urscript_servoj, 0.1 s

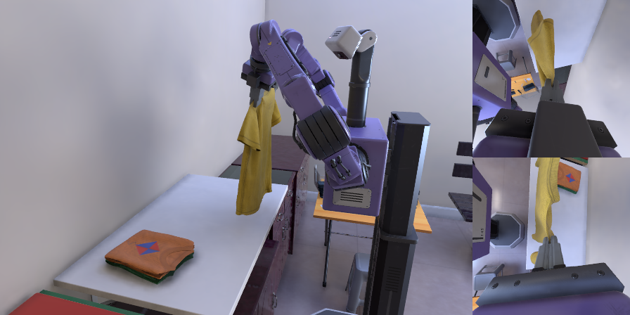R joints 145 49 92 107 103 105 -70, 352 -88 451, 24 45 -86, 91 20 35, 3. L joints 163 60 71 108 -1 -109 166, 351 169 452, 23 -45 -86, 92 -19 35, 3. Torso joints 669. Base. Camera 99 1202 610, 28 -91 -30, -96 -29 0
servoj([2.5286, 0.8622, 1.5994, 1.8612, 1.8045, 1.8383, -1.2134]) # right
rq_move(248) # right
servoj([2.8369, 1.0459, 1.2413, 1.8806, -0.0202, -1.9073, 2.8961]) # left
rq_move(248) # left
set_torso([0.669])
set_base([0.000, 0.000, 0.0000])

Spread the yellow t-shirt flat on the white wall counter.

servoj([2.5159, 0.9500, 1.6495, 1.9953, 1.8574, 1.7740, -1.1824]) # right
rq_move(255) # right
servoj([2.8081, 1.1600, 1.3267, 2.0098, -0.0235, -1.8925, 2.9018]) # left
rq_move(247) # left
